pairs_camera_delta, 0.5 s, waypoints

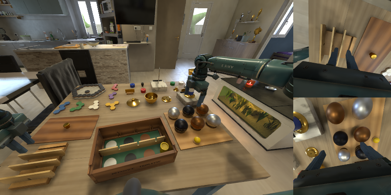R 264 4 583, 0 82 57, 23 55 -80, 110. L -466 187 388, 0 82 57, -15 -56 81, 26. Base. Camera 487, 0 -82 -57

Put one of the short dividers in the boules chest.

R: position x=+0 y=+0 z=+0 rotation rx=+0.0 ry=-0.1 rz=-0.1 | L: position x=+0 y=+50 z=+33 rotation rx=-0.1 ry=+0.0 rz=+0.0 | base forward=+0 left=+0 turn_left=+0.0
